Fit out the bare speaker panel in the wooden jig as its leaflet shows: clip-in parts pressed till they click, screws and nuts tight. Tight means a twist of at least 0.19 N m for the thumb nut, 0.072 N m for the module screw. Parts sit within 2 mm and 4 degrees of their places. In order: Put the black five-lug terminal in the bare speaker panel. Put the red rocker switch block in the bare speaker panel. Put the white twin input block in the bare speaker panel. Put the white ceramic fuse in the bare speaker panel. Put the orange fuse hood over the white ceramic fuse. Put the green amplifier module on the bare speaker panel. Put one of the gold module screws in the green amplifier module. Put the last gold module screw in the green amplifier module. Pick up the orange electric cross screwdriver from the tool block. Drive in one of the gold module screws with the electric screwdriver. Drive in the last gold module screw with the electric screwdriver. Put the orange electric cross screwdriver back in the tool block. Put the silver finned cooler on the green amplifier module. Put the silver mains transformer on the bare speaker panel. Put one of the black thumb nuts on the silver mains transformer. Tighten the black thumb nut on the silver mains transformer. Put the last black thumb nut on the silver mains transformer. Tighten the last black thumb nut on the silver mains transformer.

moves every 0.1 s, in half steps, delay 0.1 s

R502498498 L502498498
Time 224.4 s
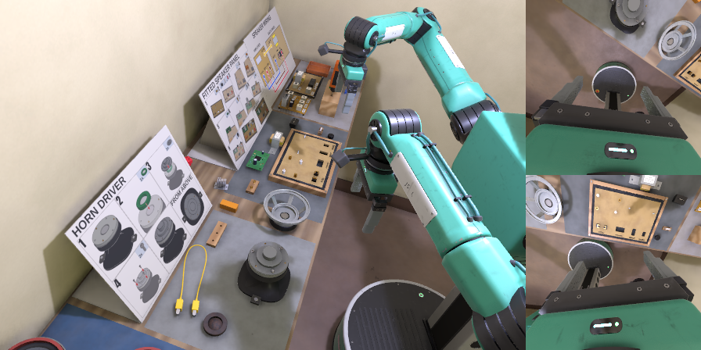C542 R580662518500600500496500600110e646622582 L571659400501600500497500600110e600618313

B502502499
B507508495
B513515489
B520522484
B527529480
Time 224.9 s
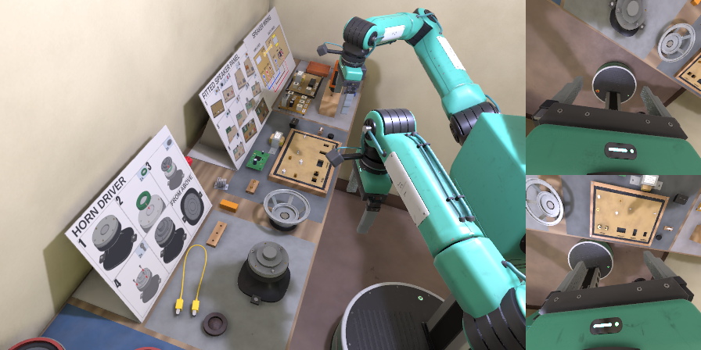C542 R578662516500600500498500600110e645622579 L567659398501600500499500600110e595618311

B533535476
B537540472
B540543470
B543546467
B546549465
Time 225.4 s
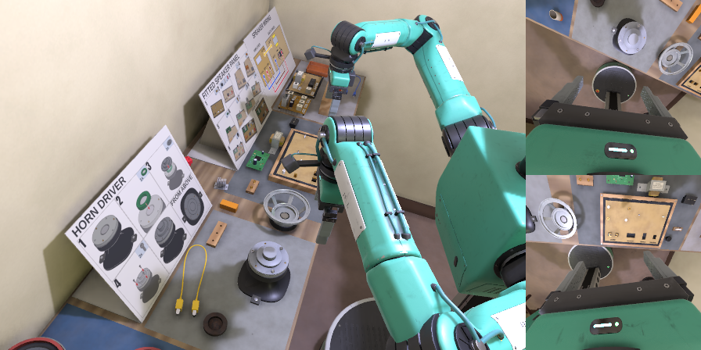C542 R568662506500600500508500600110e642622563 L545659390501600500509500600110e566618301

B547550465
B546549466
B545548466
B542544469
B538540472
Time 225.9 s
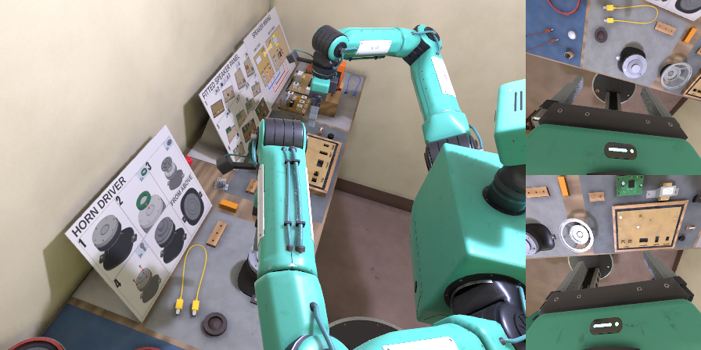C542 R552662494500600500522500597110e633622539 L513659382501600500523500597110e518618291

B534537474
B528531478
B522524483
B516518488
B509510493
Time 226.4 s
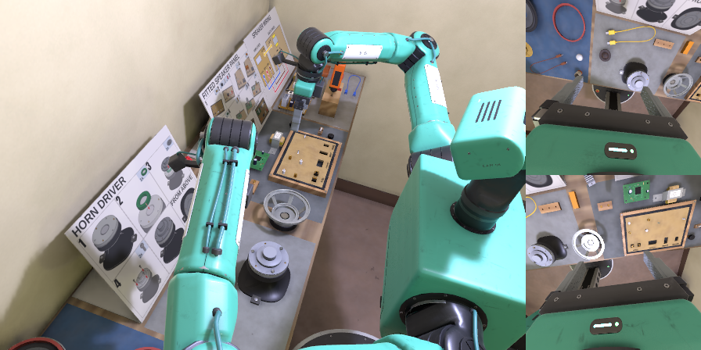C542 R544662488500600500530500595110e628622527 L496659380501600500530500595110e494618289

hold
hold
hold
hold
hold
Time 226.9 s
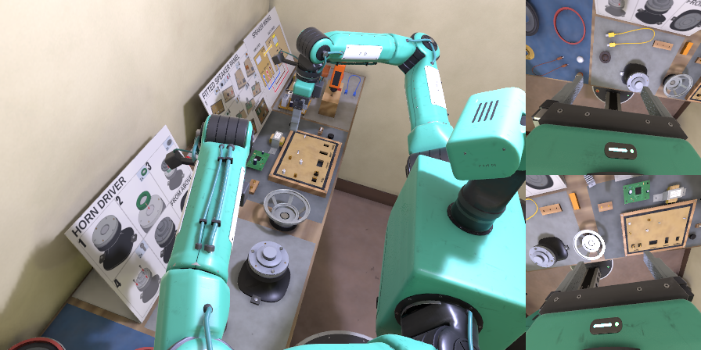C542 R544662489500600500530500595110e628622527 L496659381501600500531500595110e493618289

hold
hold
L504498498
hold
hold
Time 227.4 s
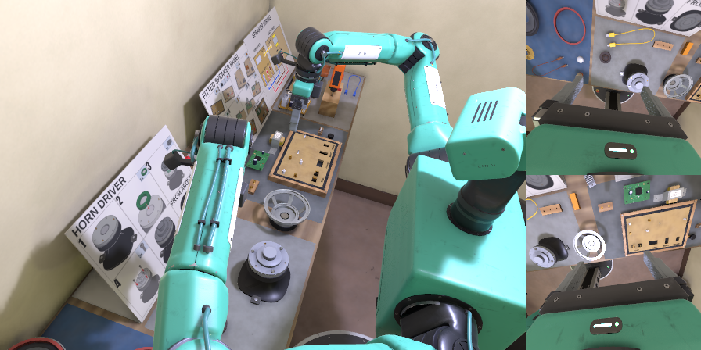C542 R544662489500600500530500595110e628622527 L495659381501600500531500595110e493618289

R504514522500512500460
R508530549500524500460
R514544569500534500460
R515550581500540500474
R516552585502542500500
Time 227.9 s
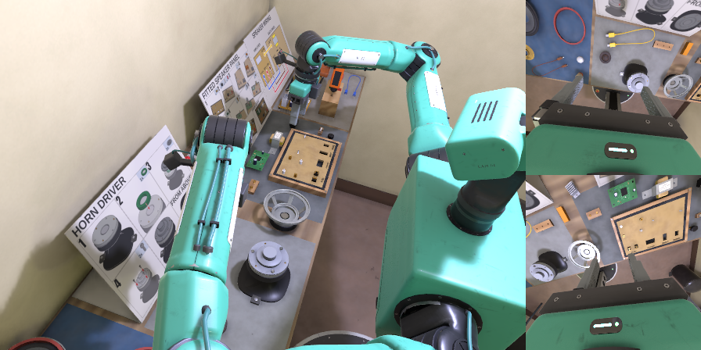C542 R545670500500600500548500587048e632629528 L495659381501600500531500595110e493618289

R516552585502542500500
R516554585502544500500
R516554585502544500500
R516550585502542500500
R516552585502542500500
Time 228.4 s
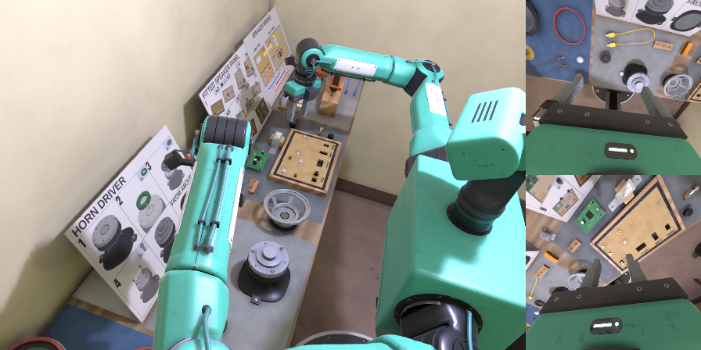C542 R549685525500600500579500561048e641642529 L495659381501600500531500595110e493618289

R516552585502542500500
R516552585502542500500
R514552585502542500500
R514552585502542500500
R514550585502542500500e488508503 Le498502504
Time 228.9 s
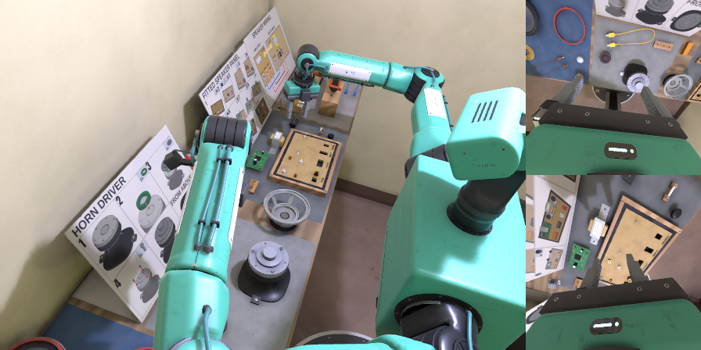C542 R552700549501600500597499525048e644648529 L495659381501600500531500595110e493618289

R514550585502542500500e482506504
R516552587502544500500e476498504
R514550587502544502500e468490505
R512550585502542502500e462496507
R511548581502540502500
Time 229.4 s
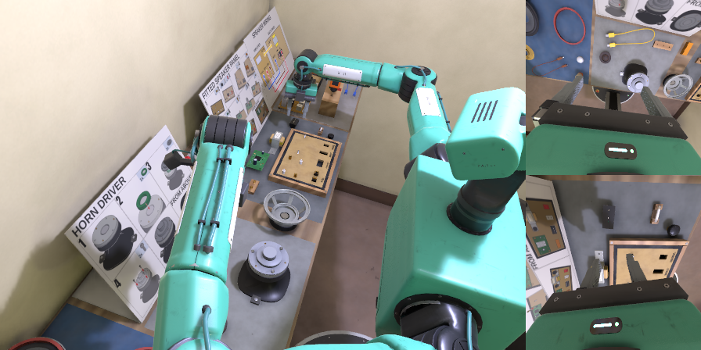C542 R556715573501600499599499484048e639648530 L495659381501600500531500595110e493618289

R510544565502534500500
R506532546502524500500
R502516522502512502500
R501502506
hold
